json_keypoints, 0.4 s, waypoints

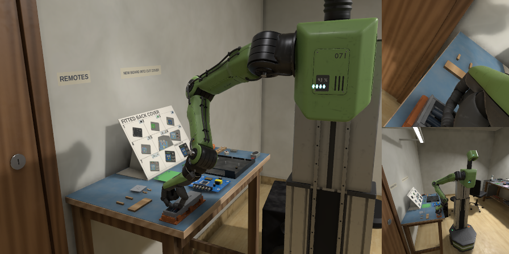R 133 -458 29, 0 -2 -100, 0 -100 2, 0, tips 17 42 104, 19 52 106, 6 45 62, -10 44 56. Base. Camera 973 80 534, -85 -47 -22, -48 88 -3
{"arm": {"points": [132.2, -455.3, 148.8, 132.7, -447.8, 28.6, 132.7, -467.8, 29.1], "thumb": [17.4, 41.5, 103.7], "index": [19.4, 51.8, 106.0], "middle": [6.4, 44.6, 62.5], "ring": [-9.9, 43.5, 56.0]}, "base": [0.0, 0.0, 0.000]}

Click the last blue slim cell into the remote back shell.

{"arm": {"points": [132.1, -457.8, 147.3, 132.6, -449.9, 27.1, 132.6, -469.8, 27.5], "thumb": [18.5, 47.2, 102.0], "index": [21.3, 43.9, 103.3], "middle": [6.4, 44.8, 63.3], "ring": [-9.9, 43.6, 55.9]}}
